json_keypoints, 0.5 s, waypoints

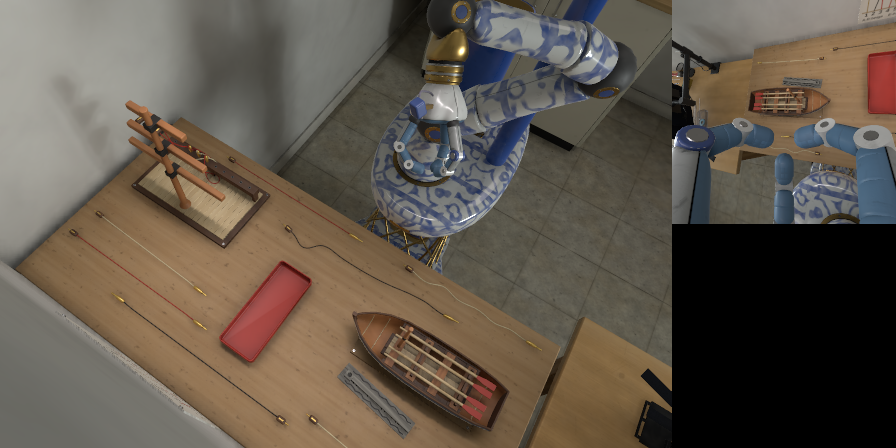R 324 76 486, 57 36 -74, -32 -73 -60, 22, tips 0 -19 133, 16 10 133, -16 10 133. Base. Camera 813 163 1152, -42 -22 -88, -55 83 6
{"arm": {"points": [255.3, 33.7, 575.1, 330.8, 91.8, 499.1, 317.2, 61.2, 473.8], "thumb": [0.0, -19.0, 132.8], "index": [16.4, 9.6, 132.8], "middle": [-16.3, 9.7, 132.9]}, "base": [0.0, 0.0, 0.000]}

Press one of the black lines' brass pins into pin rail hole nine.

{"arm": {"points": [284.0, 160.7, 568.1, 339.7, 226.3, 481.8, 329.4, 191.8, 459.3], "thumb": [0.0, -19.1, 133.1], "index": [16.4, 10.0, 133.0], "middle": [-16.5, 10.0, 133.0]}, "base": [0.1, 0.0, 0.000]}
